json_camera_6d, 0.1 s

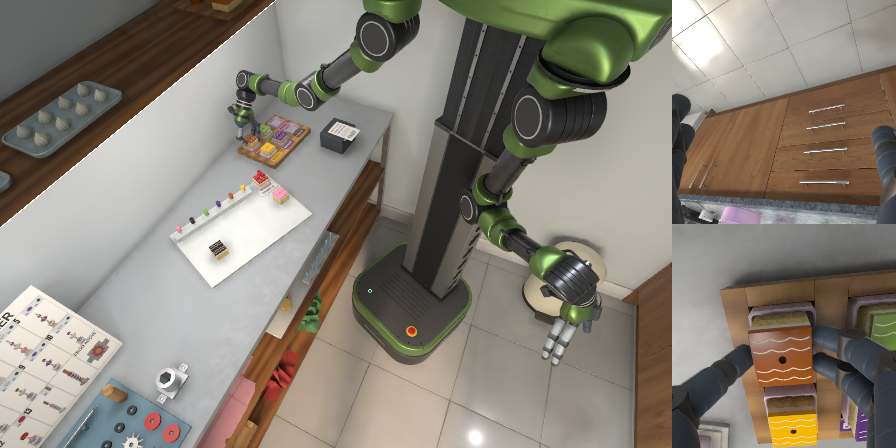R -361 -360 1579, 3 59 81, 52 -70 49, 39, tips 0 -29 145, 12 27 146, -12 27 147. L 556 281 896, 11 87 48, 84 -34 42, 126, tips 0 75 145, 12 -74 147, -12 -74 147. Base. Camera 1119, -3 -59 -81
{"right": {"position": [-0.361, -0.360, 1.579], "rotation": [-0.852, -0.406, 0.329, 0.522, -0.698, 0.491], "gripper": 0.039, "thumb": [0.000, -0.029, 0.145], "index": [0.012, 0.027, 0.146], "middle": [-0.012, 0.027, 0.147]}, "left": {"position": [0.556, 0.281, 0.896], "rotation": [-0.525, -0.361, 0.771, 0.844, -0.338, 0.416], "gripper": 0.126, "thumb": [0.000, 0.075, 0.145], "index": [0.012, -0.074, 0.147], "middle": [-0.012, -0.074, 0.147]}, "base": [0.000, 0.000, 0.000]}

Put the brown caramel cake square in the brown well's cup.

{"right": {"position": [-0.360, -0.357, 1.584], "rotation": [-0.852, -0.407, 0.329, 0.522, -0.698, 0.491], "gripper": 0.035, "thumb": [0.000, -0.028, 0.144], "index": [0.012, 0.025, 0.146], "middle": [-0.012, 0.024, 0.146]}, "left": {"position": [0.556, 0.281, 0.896], "rotation": [-0.525, -0.362, 0.770, 0.844, -0.338, 0.416], "gripper": 0.126, "thumb": [0.000, 0.075, 0.145], "index": [0.012, -0.074, 0.147], "middle": [-0.012, -0.074, 0.147]}, "base": [0.000, 0.000, 0.000]}
